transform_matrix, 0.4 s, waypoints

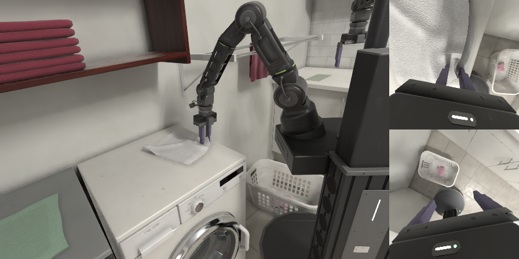R 434 -197 1144, 0 0 -100, 0 -100 0, 110. L 170 556 872, -2 9 -100, 70 -71 -8, 28. Camera -745 458 1377, 89 14 -43, 11 -99 -10
right matrix: 1.000 0.000 0.001 0.434 0.000 -1.000 -0.001 -0.197 0.001 0.001 -1.000 1.144; gripper: 0.110
left matrix: 0.716 0.698 -0.017 0.170 0.697 -0.712 0.088 0.556 0.050 -0.075 -0.996 0.872; gripper: 0.028

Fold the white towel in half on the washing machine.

right matrix: 1.000 0.000 0.001 0.434 0.000 -1.000 0.000 -0.197 0.001 0.000 -1.000 1.144
left matrix: 0.787 0.616 -0.029 0.180 0.617 -0.784 0.073 0.548 0.022 -0.076 -0.997 0.873; gripper: 0.061
